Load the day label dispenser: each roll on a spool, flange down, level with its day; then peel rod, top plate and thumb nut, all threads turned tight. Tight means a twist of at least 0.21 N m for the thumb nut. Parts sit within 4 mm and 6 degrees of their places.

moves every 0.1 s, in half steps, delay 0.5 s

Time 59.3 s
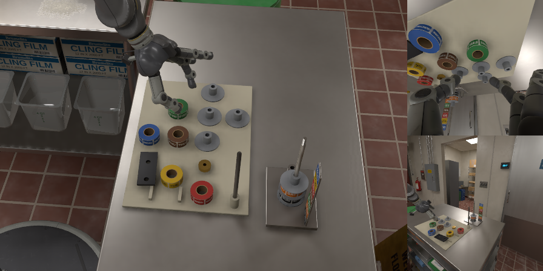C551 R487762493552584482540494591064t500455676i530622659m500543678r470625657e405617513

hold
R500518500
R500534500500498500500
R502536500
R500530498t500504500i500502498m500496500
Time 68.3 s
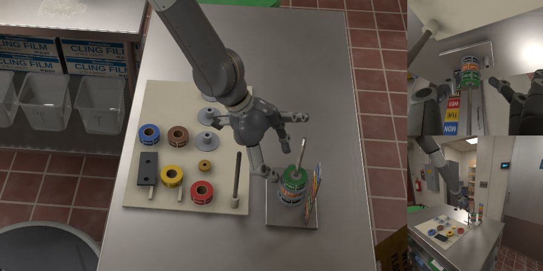C551 R544756439552584483539494592060t500457676i530623658m500541678r470622659e453618461

R455504590500504498500t500504500i500503497m500494499r500504496e431526588
R438504581t500502501i500506495m500501501r500506495
R431506572500502500500t500502500m500498500
R436520560500502500500t500505499i500502498m500493499r500502498
R449534549t500500501i500503497m500501500r500503497
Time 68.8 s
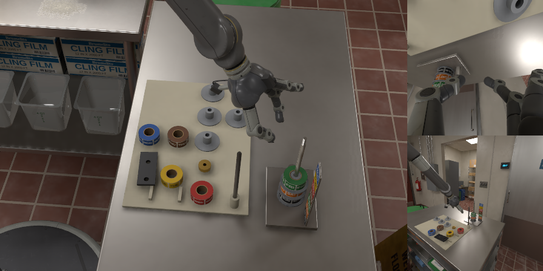C551 R544757464551584482542495591041t500466675i530621661m500530677r470619662e441629492

R471536535t500499501m500503501
R486528519
R495514506t500499500i500501499
R500504500500500500500
R500500500
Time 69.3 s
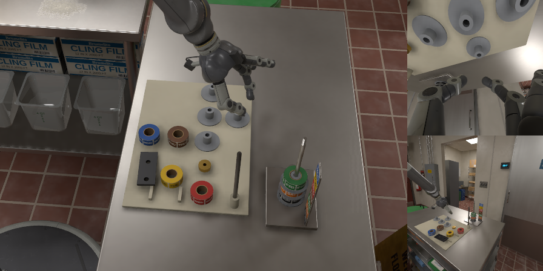C551 R528760486551584481544493590032t500470675i530623659m500525677r470623659e423633511

hold
R500502502
R500518500
R500532500
R500536500
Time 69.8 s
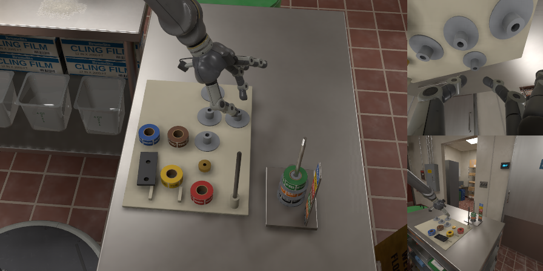C551 R523766490551584480544494589035t500470676i530625657m500528678r470625657e419638515

R500532500t500505500m500495500
R500520500
R500510500t500505500m500495500
R500506500t500505500m500494500
Rt500505500m500495500
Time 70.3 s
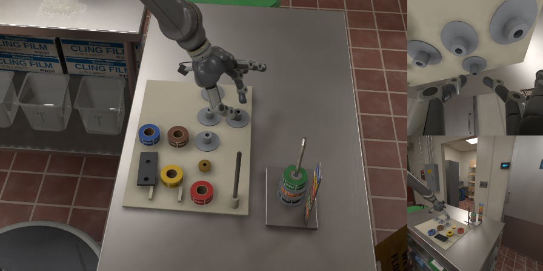C551 R523771491551584480544494589035t500470676i530625657m500528678r470625657e420641515

R500502500t500505500m500494500
R500498500t500501499m500498499
R500484500t500504498i500497502m500493497r500498502
R500466500t500507497i500493506m500488495r500493506
R500448500t500509497i500493506m500486495
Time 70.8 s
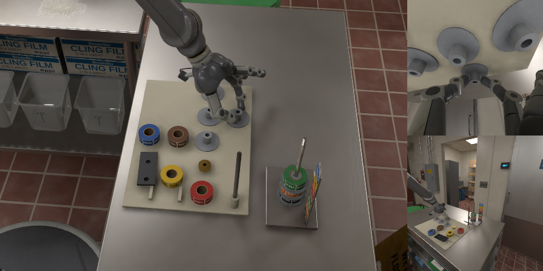C551 R523775491551584480544494590024t500475676i530625657m500522678r470625657e421645515

R500440500i500492506r500492506e473468507
R498450498i500492506r500492506e475480510
R500464500i500492506r500492506e484484504
R502482498i500492505r500492505e492490501
Ri500492505r500492505e496498502
